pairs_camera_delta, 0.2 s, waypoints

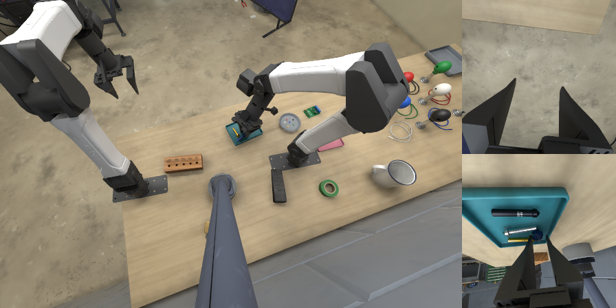R 57 -84 665, -43 66 62, 65 70 -29, 24. L -393 -226 620, 5 36 93, -97 23 -3, 75. Camera 619, 0 -36 -93

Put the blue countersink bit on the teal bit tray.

R: position x=+0 y=-12 z=-20 rotation rx=+1.0 ry=-0.8 rz=+0.2 grip=+28 | L: position x=+0 y=+0 z=+0
